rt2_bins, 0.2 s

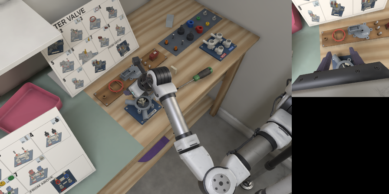R 750 255 101, 59 3 -81, 5 -100 0, 56. Base. Camera 299 631 931, 38 -39 -84, -71 -70 0

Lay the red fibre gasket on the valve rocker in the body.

0 164 130 116 128 128 138 67 128 128 128
